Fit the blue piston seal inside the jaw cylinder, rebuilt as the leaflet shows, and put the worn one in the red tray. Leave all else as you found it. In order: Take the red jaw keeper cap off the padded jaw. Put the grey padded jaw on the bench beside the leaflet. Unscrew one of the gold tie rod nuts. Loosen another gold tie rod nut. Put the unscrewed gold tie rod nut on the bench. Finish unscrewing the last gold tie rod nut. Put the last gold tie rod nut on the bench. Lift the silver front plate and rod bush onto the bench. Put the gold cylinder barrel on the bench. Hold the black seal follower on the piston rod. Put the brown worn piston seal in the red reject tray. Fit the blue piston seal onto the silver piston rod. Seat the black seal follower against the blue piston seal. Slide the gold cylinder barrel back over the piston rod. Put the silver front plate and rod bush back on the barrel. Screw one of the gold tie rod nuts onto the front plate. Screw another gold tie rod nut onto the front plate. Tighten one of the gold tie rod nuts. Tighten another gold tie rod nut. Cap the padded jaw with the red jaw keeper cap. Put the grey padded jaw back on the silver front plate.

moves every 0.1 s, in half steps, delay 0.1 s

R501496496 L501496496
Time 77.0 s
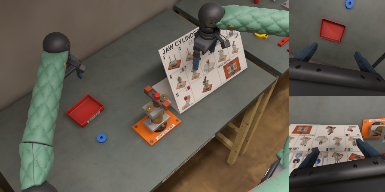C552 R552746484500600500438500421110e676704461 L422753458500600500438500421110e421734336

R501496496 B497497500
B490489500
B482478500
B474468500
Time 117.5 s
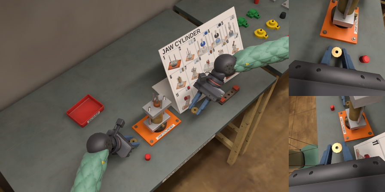C552 R543786447448571453433500574028e696729492 L484798424552571548567501426028e440765273

R500570498e476520515
R500552498
R500528498
hold
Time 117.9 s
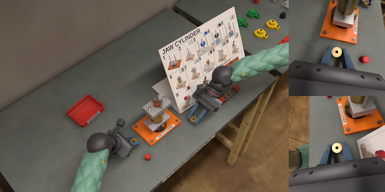C552 R543798447447571453433500574028e694732494 L484798424552571548567500426028e440764273

R500500498
hold
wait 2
R500498498500500500500
hold
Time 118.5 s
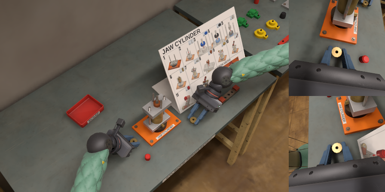C552 R543798447447570452433500574028e694732494 L484798424552571548567500426028e440764273

hold
hold
R500498498502500500540 L500498498500500500536
R500498498502500500540
R500498498500500500540
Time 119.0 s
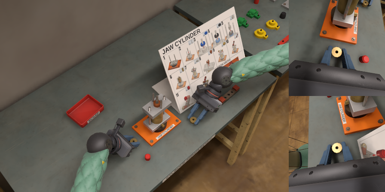C552 R543798447447570452433499574028e694732494 L484798424552571548567500426029e440764273

R501496496500500500529
R501494496
hold
R500492498 L501494496
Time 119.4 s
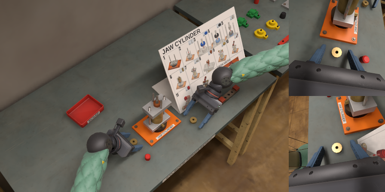C552 R543798447447570452433499574076e694732494 L484798424552571548567500426064e440764273

R500478498500500498500 L500478498
R499460498503500497500 L499458498
R491438504508500492500 L497432495
R483422510514500485500 L494416490
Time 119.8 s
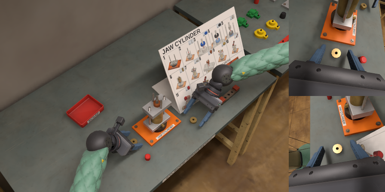C552 R543794447448571453433500574076e694730493 L484794424552571548567500426064e440763273

R475422517520500478500 L487408485e501464502
R471432520523500475500 L482414481e502466500
R468438523525500473500 L484430482e502474500
R468442523525500473500 L491456487
